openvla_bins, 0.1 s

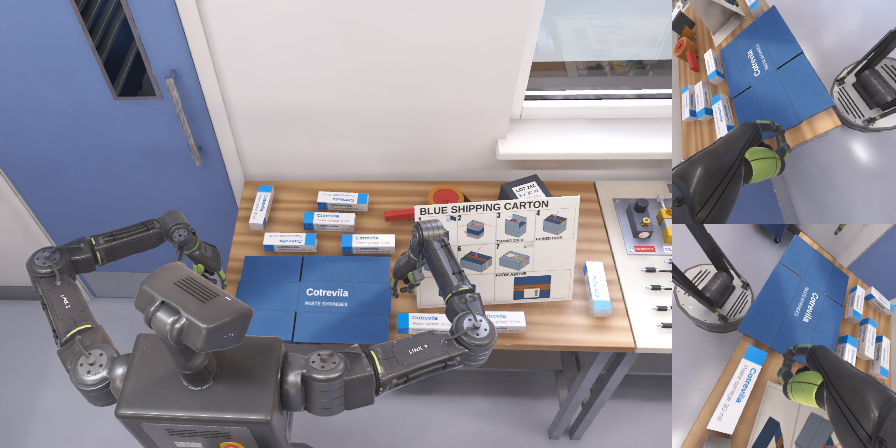R 216 171 1633, 47 63 62, -85 13 51, 0, tips 33 78 94, 29 110 121, 6 40 64, -10 38 59, -22 37 54. L -367 152 1696, -36 60 71, -93 -15 -34, 0, tips 33 -78 95, 29 -110 121, 5 -40 64, -10 -38 59, -22 -38 55. Base. Camera 2331, -7 -61 -79

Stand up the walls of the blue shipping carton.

128 134 136 128 128 128 0 128 128 128 128 128 128 128 128 128 128 128 128 128 128 128 129 134 135 128 128 128 0 128 128 128 128 128 128 128 128 128 128 128 128 128 128 128 128 128 128
